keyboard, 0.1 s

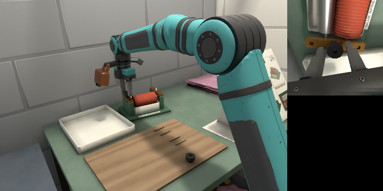R -107 341 940, 0 100 0, 65 0 -76, 40. Base. Camera 1256, -3 36 93, 100 8 0

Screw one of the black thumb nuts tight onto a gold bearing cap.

> f1 q11
